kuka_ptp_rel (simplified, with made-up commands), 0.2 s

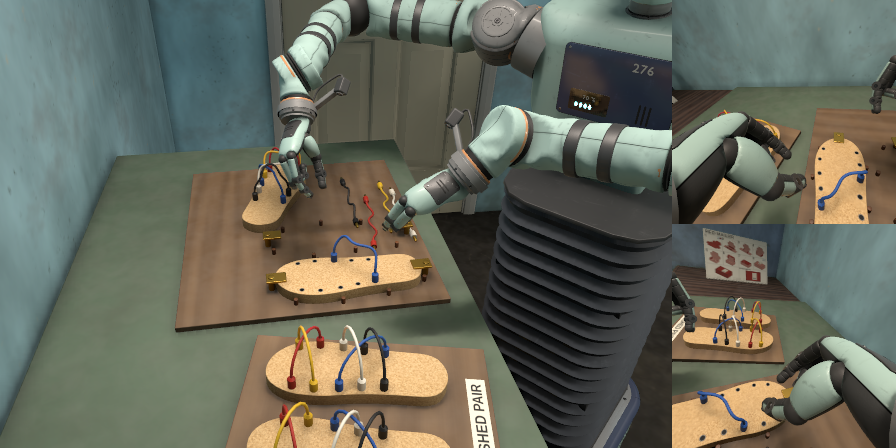R joints 48 89 -43 105 119 -44 34, 519 -302 169, -7 52 -85, 99 13 0, 12, tips 13 22 104, 13 57 105, 5 37 62. L joints 96 29 -81 98 62 -64 134, 511 -144 169, -2 -57 -82, -100 3 0, 12, tips 12 -22 104, 13 -57 105, 5 -37 62. Torso joints 221. Base. Camera 1086 259 632, -61 -56 -56, -67 74 0

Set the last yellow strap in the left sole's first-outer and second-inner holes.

R: PTP_REL {A1 0.19, A2 -0.04, A3 -0.11, A4 0.18, A5 -0.36, A6 -0.01, A7 0.45}
L: PTP_REL {A1 -0.07, A2 0.20, A3 0.02, A4 0.14, A5 -0.05, A6 0.09, A7 -0.05}
SET_base({forward 2.3, left 5.8, turn_left -1.84})
